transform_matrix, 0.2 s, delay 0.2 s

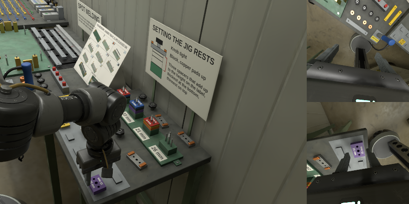R 244 -590 59, 4 13 -99, -95 30 0, 50. L 352 160 349, 0 0 -100, 0 -100 0, 110. Base. Camera -126 -1008 683, 70 48 -53, 61 -79 10
right matrix: -0.295 -0.955 0.039 0.244 -0.946 0.298 0.129 -0.590 -0.135 0.001 -0.991 0.059; gripper: 0.050
left matrix: 1.000 0.000 0.000 0.352 0.000 -1.000 0.000 0.160 0.000 0.000 -1.000 0.349; gripper: 0.110
base: 0.000 0.000 0.000

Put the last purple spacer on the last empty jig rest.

right matrix: -0.309 -0.950 0.041 0.244 -0.941 0.312 0.129 -0.586 -0.135 0.001 -0.991 0.044
